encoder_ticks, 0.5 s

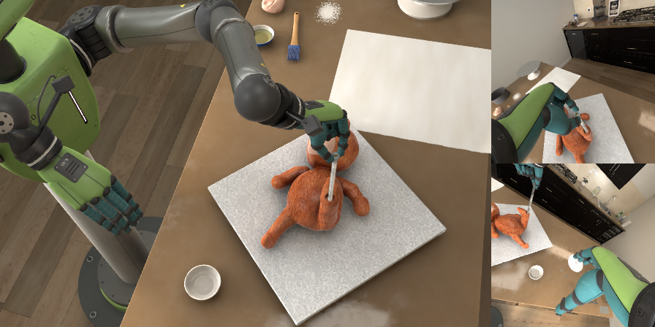R joints 137 43 -93 111 100 -88 64, 443 -128 422, 0 0 -100, 100 8 0, 96, tips 15 -12 123, 21 106 124, 4 106 125, -13 107 122, -28 104 102. L joints 108 17 -84 60 56 -107 112, 713 184 369, 34 -9 -94, -28 -96 -1, 2, tips 14 -34 124, 19 -57 126, 7 -45 63, -10 -41 57, -21 -40 52. Camera 917 -314 1183, -35 41 -84, 83 55 -8
3612,2538,989,3313,3183,1042,2778,96,15,-12,123,21,106,124,4,106,125,-13,107,122,-28,104,102,3282,2246,1096,2727,2683,833,3318,2,14,-34,124,19,-57,126,7,-45,63,-10,-41,57,-21,-40,52

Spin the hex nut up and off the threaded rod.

3612,2539,989,3313,3183,1042,2778,96,15,-12,123,21,106,124,4,106,125,-13,107,122,-28,104,102,3296,2117,1057,2512,2669,743,3433,0,20,-51,118,19,-42,120,7,-45,63,-10,-43,56,-22,-42,51
